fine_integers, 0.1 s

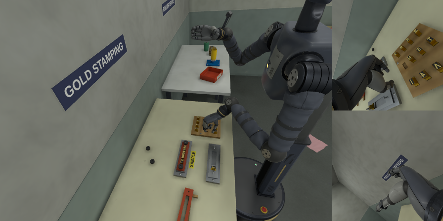R 433 -83 1457, 5 98 17, 98 -9 20, 96, tips 15 -12 123, 21 106 124, 4 106 125, -13 107 122, -28 104 102. L 372 68 922, 1 30 -95, -100 1 0, 15, tips 15 -25 124, 15 -68 125, 7 -43 74, -10 -40 66, -21 -40 59. Base. Camera 396 820 1726, 23 -73 -65, -97 -23 -9
43329,-8282,145707,-10250,-11987,-14890,9600,1494,-1204,12306,2112,10564,12424,394,10632,12533,-1255,10668,12163,-2815,10436,10223,37160,6802,92236,-20421,20644,3147,1550,1503,-2524,12400,1495,-6848,12528,666,-4300,7383,-971,-4004,6610,-2105,-3956,5905,0,0,0

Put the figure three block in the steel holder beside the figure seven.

43299,-8294,145714,-10246,-11990,-14887,9600,1492,-1200,12307,2113,10562,12425,393,10631,12533,-1256,10666,12164,-2815,10434,10224,37850,1816,92227,-20457,20786,2978,1560,1522,-2549,12401,1531,-6801,12521,661,-4315,7404,-975,-3995,6605,-2081,-3959,5914,8,0,-1
